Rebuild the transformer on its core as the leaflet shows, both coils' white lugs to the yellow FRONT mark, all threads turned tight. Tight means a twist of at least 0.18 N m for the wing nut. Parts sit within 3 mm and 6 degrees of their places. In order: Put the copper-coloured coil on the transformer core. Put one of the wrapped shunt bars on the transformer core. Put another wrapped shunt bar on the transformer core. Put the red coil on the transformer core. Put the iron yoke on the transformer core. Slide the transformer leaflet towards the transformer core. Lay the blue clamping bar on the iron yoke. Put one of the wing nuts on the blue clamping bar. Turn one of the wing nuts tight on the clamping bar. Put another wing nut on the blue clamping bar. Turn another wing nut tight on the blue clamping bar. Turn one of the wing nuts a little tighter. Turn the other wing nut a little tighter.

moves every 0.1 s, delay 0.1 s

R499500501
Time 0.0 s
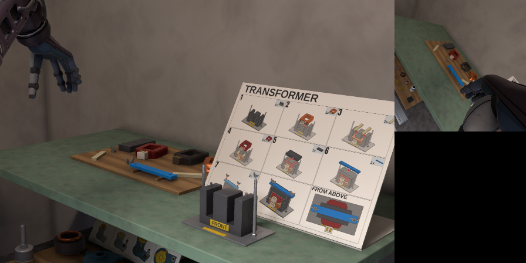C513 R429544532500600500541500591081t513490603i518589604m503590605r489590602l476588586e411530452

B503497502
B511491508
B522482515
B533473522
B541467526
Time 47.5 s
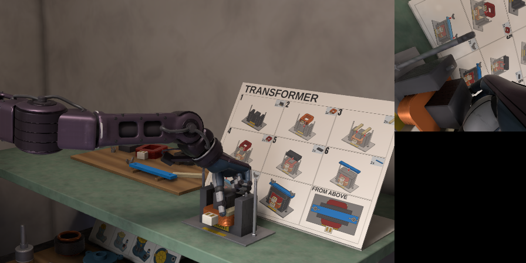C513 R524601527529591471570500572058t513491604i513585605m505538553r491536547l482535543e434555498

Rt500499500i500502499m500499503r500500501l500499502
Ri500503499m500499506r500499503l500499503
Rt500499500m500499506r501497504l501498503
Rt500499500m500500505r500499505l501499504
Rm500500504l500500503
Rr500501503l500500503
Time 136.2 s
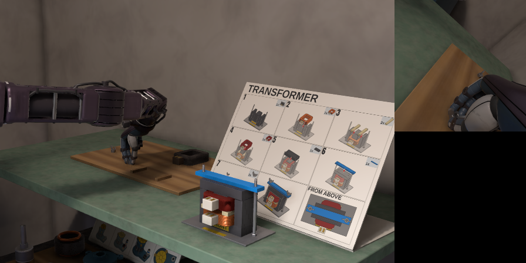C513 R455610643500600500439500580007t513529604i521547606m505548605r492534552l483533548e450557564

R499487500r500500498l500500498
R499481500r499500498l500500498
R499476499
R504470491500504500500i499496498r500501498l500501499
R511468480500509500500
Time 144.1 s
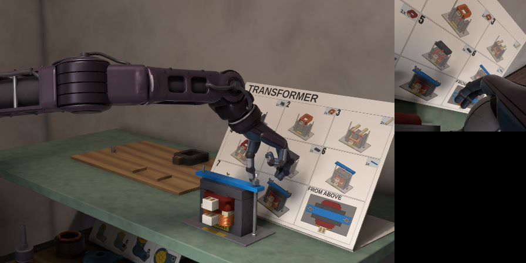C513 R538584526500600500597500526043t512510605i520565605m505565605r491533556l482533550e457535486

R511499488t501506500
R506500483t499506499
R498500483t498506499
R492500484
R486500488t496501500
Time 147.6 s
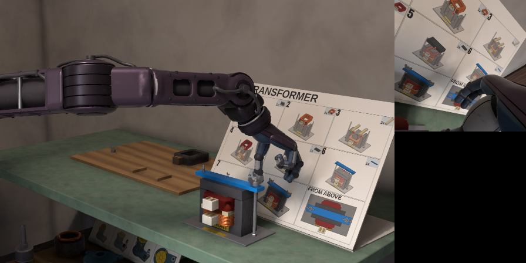C513 R542585523500600500597500526042t518511605i520565605m505565605r491533556l482533550e458536489

R491500484t495506499
R485500488t494502500
R482500494t493499500
R482500501t493496501
R482500507t493493501e494496490
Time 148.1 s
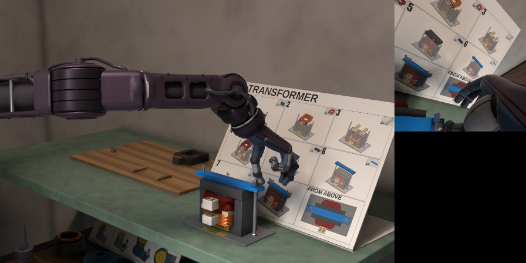C513 R537585518500600500597499526030t514522603i520565605m505565605r491533556l482533550e455537482

R487500513t496491501
R492499518t500491501
R500499519t503492501
R507499517t505494501
R512499512t507498500
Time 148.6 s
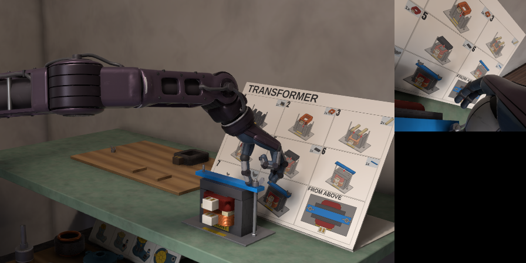C513 R534585523500600500597500526042t506511604i520565605m505565605r491533556l482533550e454535481

R515499507t508501500
R516499499t507505500
R515500492t505508500
R510500487t503509500
R504499484t500510500
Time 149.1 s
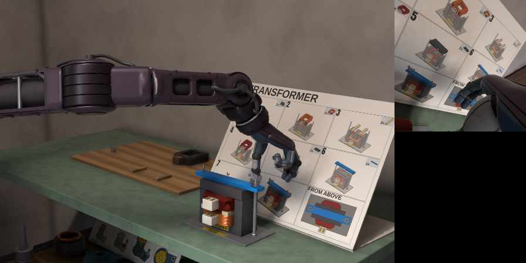C513 R541585524500600500597500526045t516508605i520565605m505565605r491533556l482533550e458536489

R497499483t498508499
R490500484t496506499
R485500488t494503499
R481500494t493499500
R481500501t492496501
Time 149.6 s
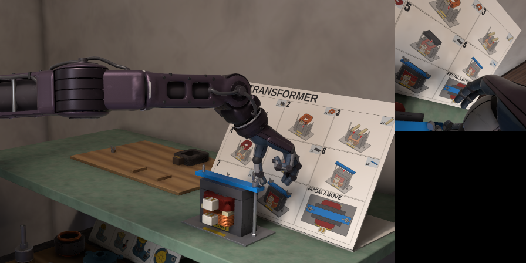C513 R539585518500600500597499526031t517522603i520565605m505565605r491533556l482533550e456537484

R482501508t494493501e493495490
R488501514t496491501e497495498
R494499518t500491501
R501499519t502493501
R507499517t505495501
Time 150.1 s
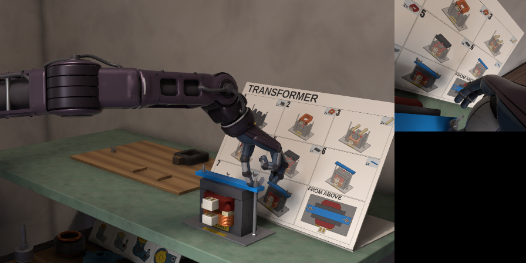C513 R534585522500600500597500526039t506514604i520565605m505565605r491533556l482533550e454535480

R512499511t507498501
R514499504t509501501
R511498501t508505500
R506496501t506509500
R501489503t504511500
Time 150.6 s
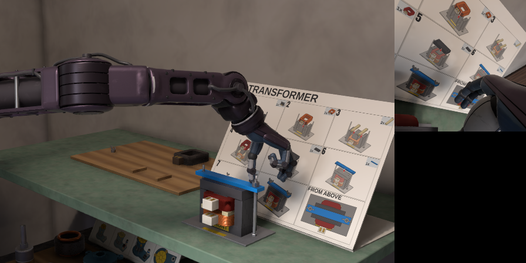C513 R539585525500600500597500526048t514505605i520565605m505565605r491533556l482533550e457536487

R499481502t502512499
R487479494t500510499
R472482484t497503499
R471488483t496498500
R482493490
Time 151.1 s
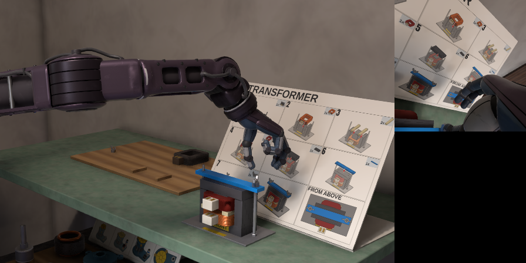C513 R533577522500600500597499526035t515517604i520565605m505565605r491533556l482533550e454533482

hold
hold
Rt500499500
B499502501
B495509509
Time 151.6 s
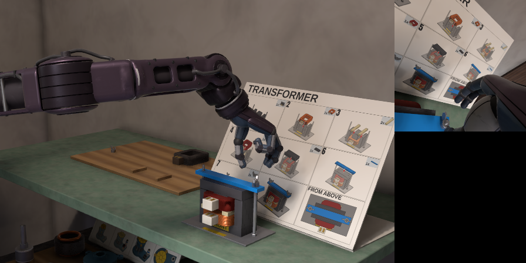C513 R531577521500600500597500526038t513515604i520565605m505565605r491533556l482533550e452534477

B488521521
B480533533
B474543541
B470549547
B468551550
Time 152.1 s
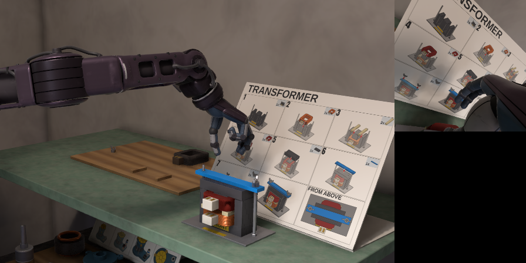C513 R516576548500600500593500536038t513514604i520565605m505565605r491533556l482533550e444534493

B470548548
B474541541
B480532532
B488520520
hold
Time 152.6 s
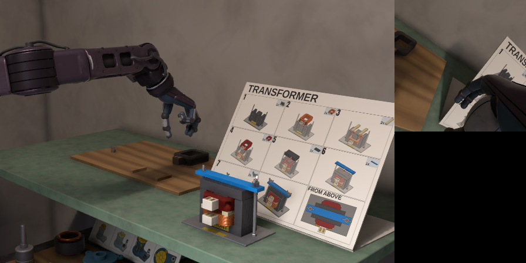C513 R490576584500600500587500549038t513514604i520565605m505565605r491533556l482533550e426534520

hold
hold
hold
hold
hold
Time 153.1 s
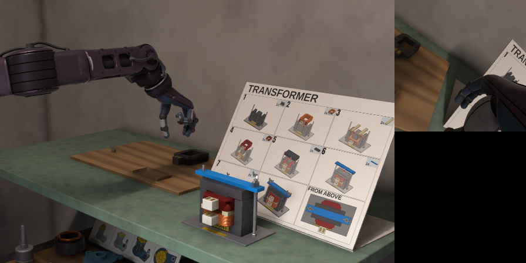C513 R490577585500600500587500550038t513514604i520565605m505565605r491533556l482533550e425534523

hold
R495504507501500497500t500502500i500498500m500498500
R489508515502500493500t500504500i500495500m500495500
R483514525504500489500t500501500i500499500m500500501
R479518533506500486500t500508499i499496499m500497499r500500499l500500499
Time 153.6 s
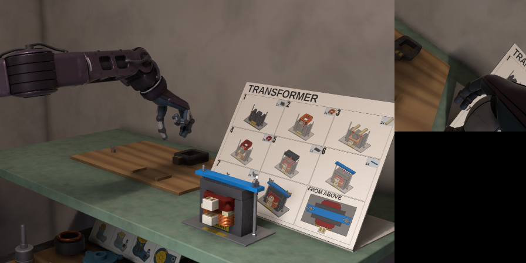C513 R488579589506600502586494550033t513516604i520562605m505562605r491533556l482533550e424534522

R475520539508499484500t500502500i500498500m500498500l500499500
R471519543510499483500t500506499i500496500m500495499l500500499
R469516547511499484500t500498501i500501501m500501501l500500501
R470512548511499486500i500501500m500501500e508509524
R471509549510498491500i500501500m500501500e508505530
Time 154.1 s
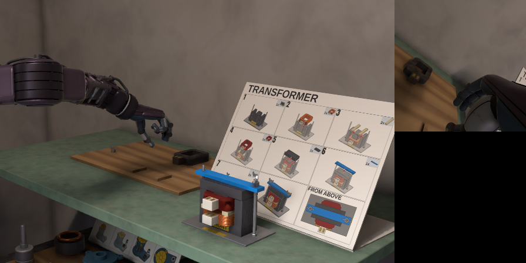C513 R476587609531594516581465548028t513520604i520560605m505560605r491533555l482533550e426539525

R471506550508498495500
R471504550506499499500
R472503549505499502500
R472503549504498503500e502502542
R471503550503498505500e499499546
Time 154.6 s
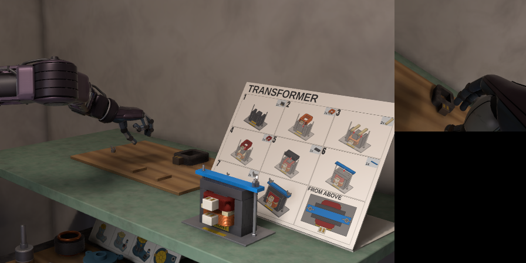C513 R462590633535590527578456545030t513518605i520560605m505560605r491533555l482533550e429542543

R472503550499499507500e495495551
R473503550495499510500
R474502549491499513500
R475501547488499514500
R476501547486500514500
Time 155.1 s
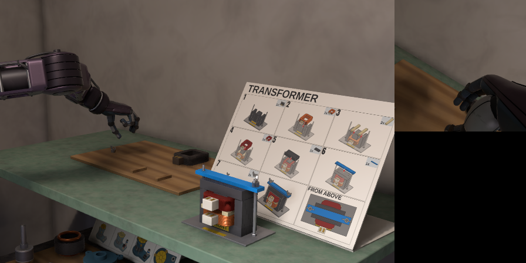C513 R449592657519596521583472548030t513518605i520560605m505560605r491533555l482533550e426540567

R476502545486500513500
R479503539488500511500
R483506530491499508500e474506542
R490509517495500504500
R494511508498500502500
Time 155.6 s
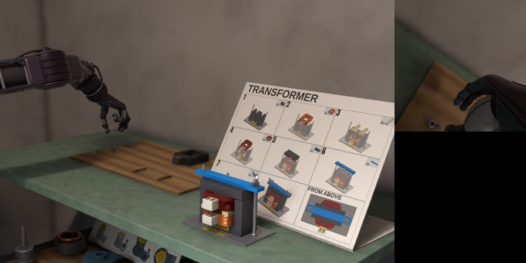C513 R439595675501600501585499552030t513518605i520560605m505560605r491533555l482533550e414541593

R498508502
R499503500
hold
hold
hold
R499507500
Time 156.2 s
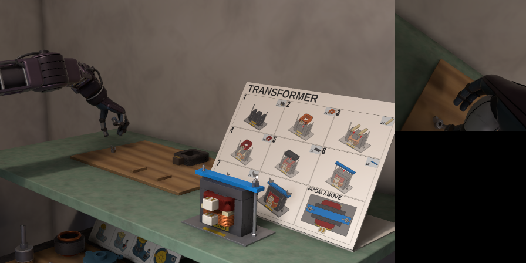C513 R438598676500600500585500552030t513518605i520560605m505560605r491533555l482533550e412543596

R498514499
R498521499
R498522500
R498520500
R499514500499499499500
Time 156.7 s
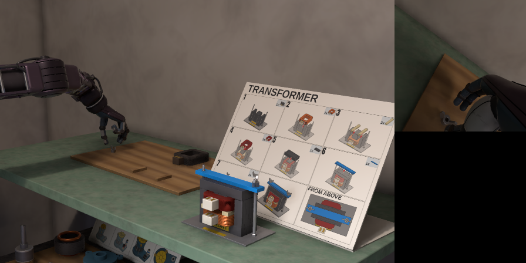C513 R438605676500600500586500552030t513518605i520560605m505560605r491533555l482533550e411547597

R499510499
R499507500500500500500
hold
hold
hold
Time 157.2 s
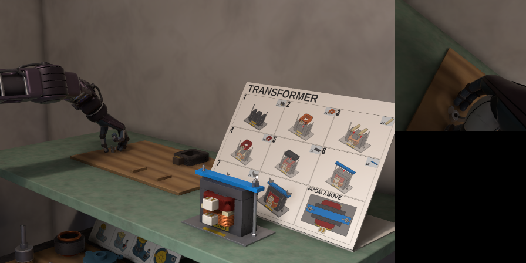C513 R438610676500600500585500552030t513518605i520560605m505560605r491533555l482533550e411550597

Rt500506500i500495500m500496500
hold
Rt500506500i500495500m500496500
Rt500505500i500495500m500496500
Rt500505500i500495500m500496500
Rt500505500i500495500m500496500
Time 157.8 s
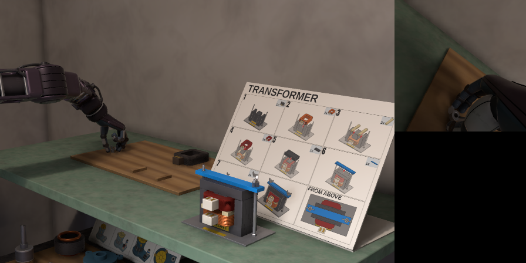C513 R438610676500600500585500552018t513524605i520554605m505555605r491533555l482533550e411550597

Rt500506500i500495500m500496500
Rt500506499i500495500m500496500
Rt500501499i500500499m500495500
Rt500503499i500498499m500499500
Rt501508498i499495499m500499499l500500499
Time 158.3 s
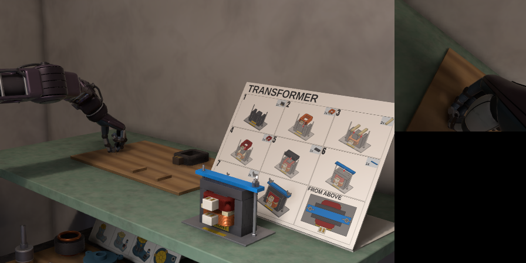C513 R438610676500600500585500552009t512528605i520549606m505550605r491533555l482533550e411550597

Rt501513496i499493498m500497498r500500498l501500498
Rt501512497i499494498
R499498500r500500497l501500498
R499495500l501500498
R499491500t503510497m500495498r500500498
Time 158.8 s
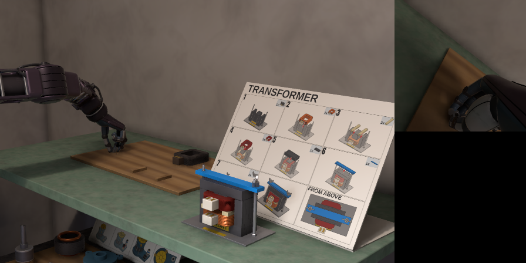C513 R438610676500600500585500552007t512530605i521548605m505550605r492533553l482533548e411550597

R499487500r500500498l500500498
R498482500i498494498r500500498l500500498
R497476499t502511496m499495498r500500498e502484497
R493467496r500501498l500500498e504477493
R486461491l500501498e507472487
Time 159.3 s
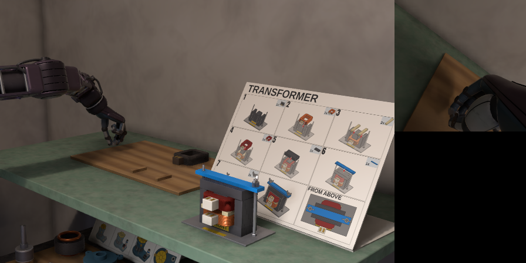C513 R438603676500600500585500552007t512530605i520549606m506550605r492533550l482533545e412546596

R474466482i499493498e510471481
R463473475t503512496m500494497r500501499e511472477
R456479470t503513496i498492497l500501499e507466478
R455482469r500501499e499458483
R455483469e492452486
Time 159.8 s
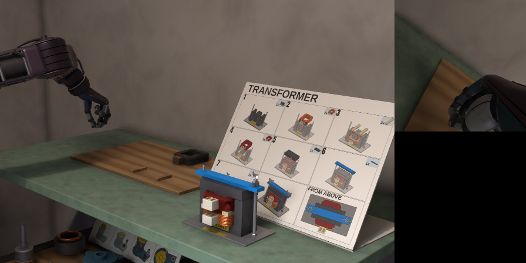C513 R425588667500600501585499552006t513531605i521548606m505550605r492535548l482534543e416532588

R454484468e489457488
R454483468e486460489
R454483468r499501499e481459490
R454483469e478460492
R455484470e476462493
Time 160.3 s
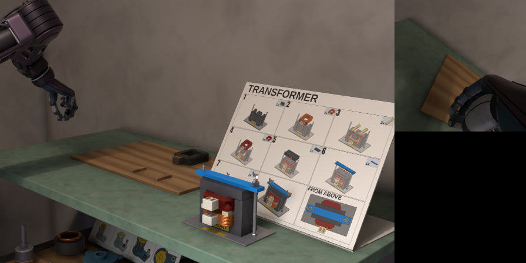C513 R404580651500600501585499552006t513530605i520548606m505550605r492535547l482535543e411511581

R463487475e477468494
R472490481e482477496
R483494489e490488497
hold
hold
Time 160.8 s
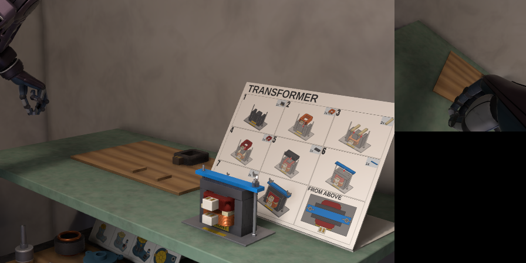C513 R389575640500600500585499552006t513530605i520548606m505550605r491536547l482535543e402497578

hold
hold
hold
B500498500
B502493498
B504485495
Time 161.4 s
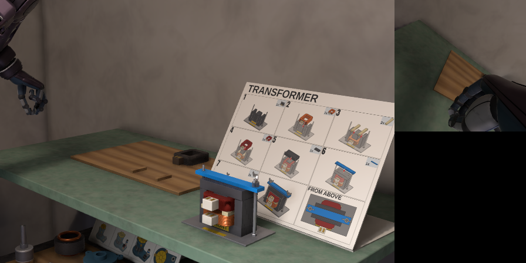C513 R388575640500600500585500552006t513530605i520548606m505550605r491536547l482535543e402497578

B506477492
B508469490
B510462488
B512456486
B514450485
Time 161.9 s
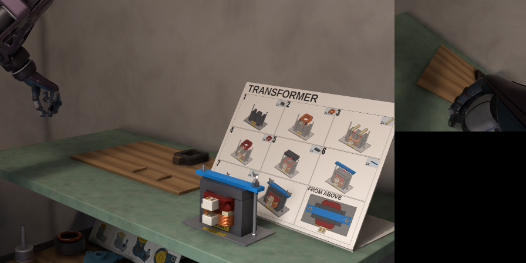C513 R403575630500600500587500549006t513530605i520548606m505550605r491536547l482535543e414497568

B515445483
B515440481
R500500499 B516436480
B517434479
B517433479
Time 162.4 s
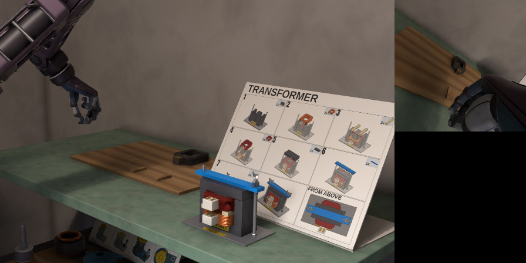C513 R433575609500600500590500544006t513530605i520548606m505550605r491536547l482535543e441497546

B517432478
B517431478
B517434479
B517437480
B516440481
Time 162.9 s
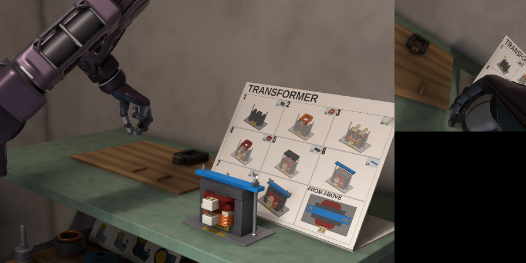C513 R469575579500600500593500536006t513530605i520548606m505550605r491536547l482535543e471497516

B514444483
B513449484
B512454485
B510461488
B508468490
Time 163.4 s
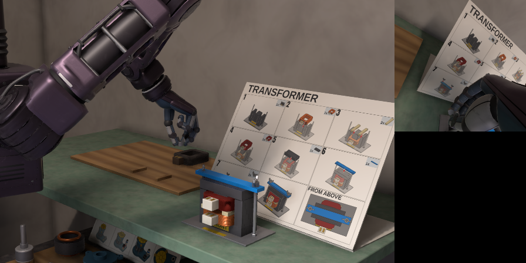C513 R495575554500600500595500530006t513530605i520548606m505550605r491536547l482535543e493497491

B507476492
B505484495
B502491498
hold
hold
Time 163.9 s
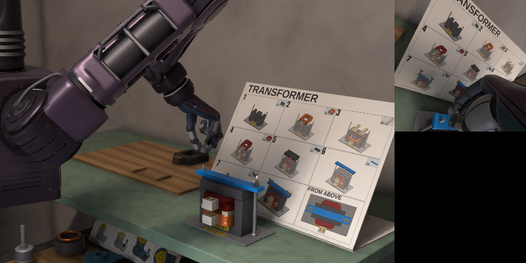C513 R505575543500600500596500528006t513530605i520548606m505550605r491536547l482535543e501497481

hold
hold
R500501500
R500505501
R500510502
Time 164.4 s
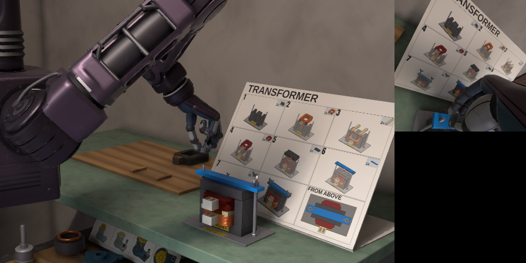C513 R505575543500600500596500528006t513530605i520548606m505550605r491536547l482535543e501497480

R501512503
R501511502
R501506501
hold
hold
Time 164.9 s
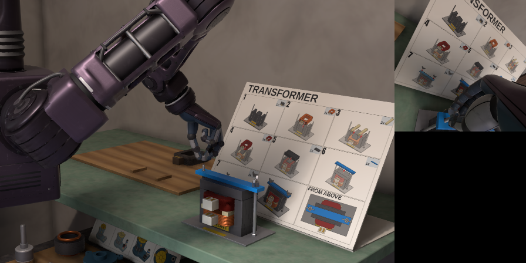C513 R506579544500600500596500528006t513530605i520548606m505550605r491536547l482535543e503500482

hold
R499501501501501500500
R498503501
R498505500
R498506500
R498506500
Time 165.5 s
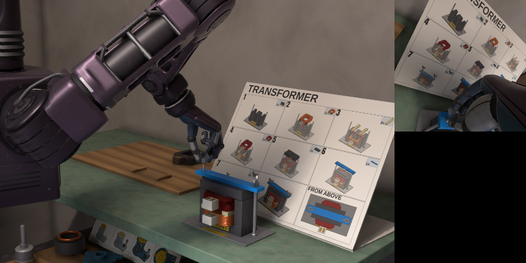C513 R506581544500600501596500527006t513530605i520548606m505550605r491536547l482535543e503501483

R498506500
R499506500
R499506501
R499506501
R499505501
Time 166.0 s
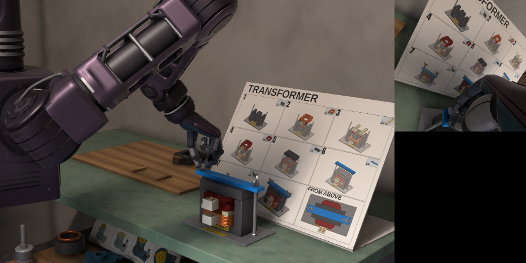C513 R505584544500600501596500527006t513530605i520548606m505550605r491536547l482535543e504502484

hold
R499500501
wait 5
Rt502511496i499494498m500495498
R499500500t501505498i500498499m500498499
Rt500499500i500501500m500501500
Rt500497500i500503500m500503500
Rt500495500i500504500m500505500
Rt501485499i501514499m500515500r500499503l500500502
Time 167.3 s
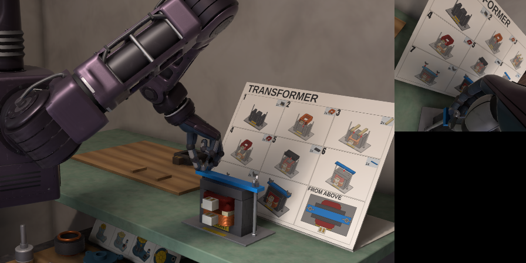C513 R506585544500600501596500527011t512528605i520550605m505552605r491536547l482535543e505503485

Rt500486500i499514500l500499503
Rt500490500i499510500m500508500r500499506l501498505
Rl500499502
Rt500499500l500500501
Rr500500502l500500501
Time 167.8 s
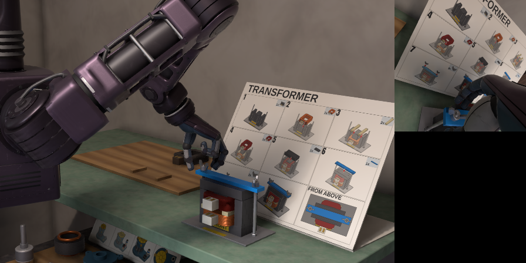C513 R506585544500600501596500527039t512514605i520564605m505565605r491534553l481533547e505503485

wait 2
R505499501r500500501l501500501
R510499502l501500501
R508499506l500500501
R502499511r500499501l500500501
R502499515l500500501
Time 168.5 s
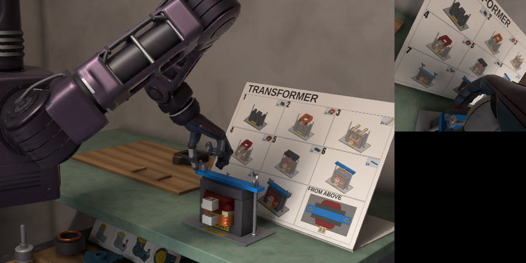C513 R508585544500600501596500527039t512514605i520564605m505565605r491534555l482533549e505504484

R506500515
R512500510
R515500505
R517500499t502504500
R515500494t502506500
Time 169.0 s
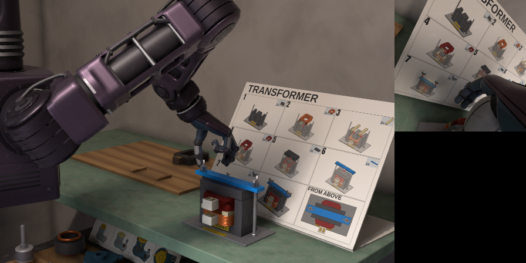C513 R512584550500600500596500527043t511510605i520564605m505565605r491534556l482533550e506506487

R510500488t501507499
R504500484t499507499e502496486
R498500483
R492500484
R487500489t496500500
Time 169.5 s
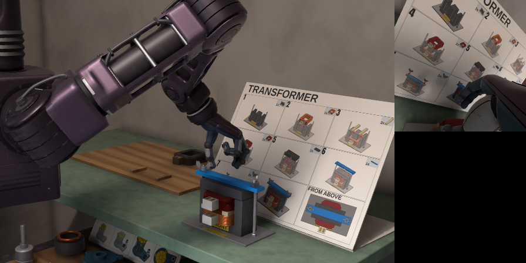C513 R517585544500600501596500527035t516517604i520564605m505565605r491534556l482533550e508506481

R483500494t495498500
R482500501t496496501
R482500508t497494501
R487500514t499493501
R492500517t501494500
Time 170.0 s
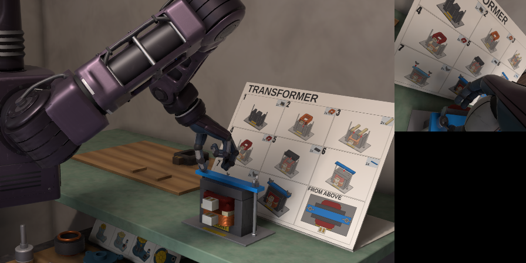C513 R510585542500600501596500527034t510519604i520564605m505565605r491534556l482533550e507504481

R500500517t502495500
R505499516t505496500
R511499512t506498501e499502505
R515499508500500499500t507501501
R517500501t506504500
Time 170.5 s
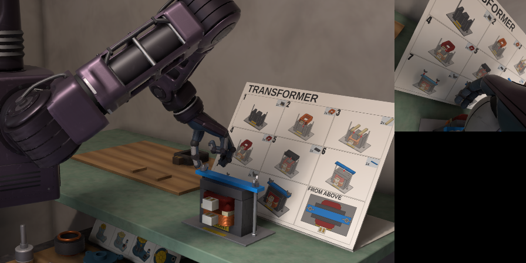C513 R510585549500600500596500527044t509508604i520564605m505565605r491534556l482533550e506506487

R516500494t505507500
R511500488t502509500
R506500484t499509500
R499500483t497508499
R493500484t496506499
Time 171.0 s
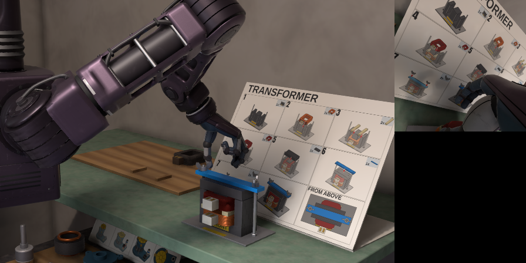C513 R517585546500600501596500527040t518512605i520565605m505565605r491534556l482533550e508506482

R487500488t494503499
R483500493t494499500
R482501500t494496501
R482501507t496494501e493496513
R486500513t498493501
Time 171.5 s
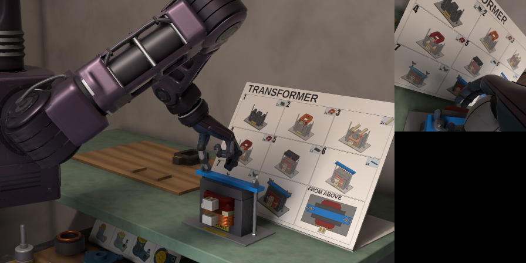C513 R512585541500600501596499527032t512521604i520565605m505565605r491534556l482533550e507505480

R491499517t500493500
R499499518t502493500
R505500516t505495500
R511500513t506498501
R514500508t507501501
